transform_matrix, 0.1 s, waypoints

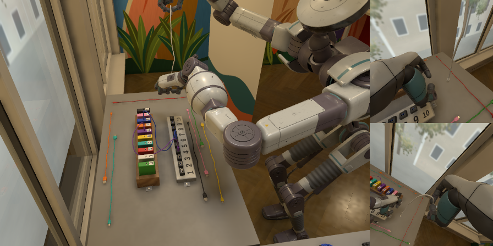R 677 -357 495, 1 0 -100, 100 0 1, 0, tips 23 46 134, 28 67 137, 9 56 78. L 710 -235 148, -3 -43 -90, -98 17 -4, 9, tips 24 -37 133, 26 -80 135, 9 -54 93. Base. Camera 811 942 880, -12 -78 -61, -99 15 0
right matrix: -0.003 1.000 0.008 0.677 1.000 0.003 0.002 -0.357 0.002 0.008 -1.000 0.495; gripper: 0.000; thumb: 0.023 0.046 0.134; index: 0.028 0.067 0.137; middle: 0.009 0.056 0.078
left matrix: -0.175 -0.984 -0.035 0.710 -0.888 0.173 -0.427 -0.235 0.426 -0.044 -0.904 0.148; gripper: 0.009; thumb: 0.024 -0.037 0.133; index: 0.026 -0.080 0.135; middle: 0.009 -0.054 0.093
base: 0.000 0.000 0.000

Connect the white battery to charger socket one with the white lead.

right matrix: -0.003 1.000 0.008 0.677 1.000 0.003 0.003 -0.356 0.003 0.008 -1.000 0.494; thumb: 0.028 0.071 0.119; index: 0.032 0.043 0.119
left matrix: -0.184 -0.983 -0.029 0.711 -0.906 0.181 -0.382 -0.234 0.381 -0.043 -0.924 0.139; gripper: 0.010; thumb: 0.024 -0.037 0.134
